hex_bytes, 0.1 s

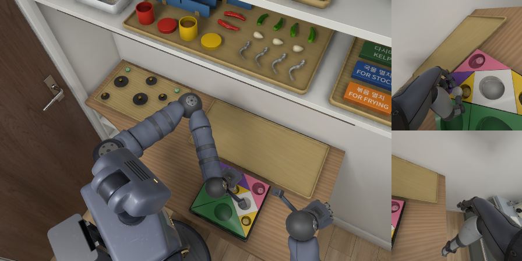R 316 967 249, 0 100 0, 84 0 55, 96, tips 15 -12 123, 21 106 124, 4 106 125, -13 107 122, -28 104 102. L 110 1165 426, -1 100 1, -62 0 -79, 12, tips 18 -28 107, 18 -64 108, 7 -45 63, -10 -42 56, -22 -42 51. Base. Camera 2043, -3 86 51, 100 3 0

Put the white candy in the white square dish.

7FC8018018008008000008008008008008008008008008008008008008008008008F583A82680080386CFFF800800800800800800800800800800800800800800800800800800
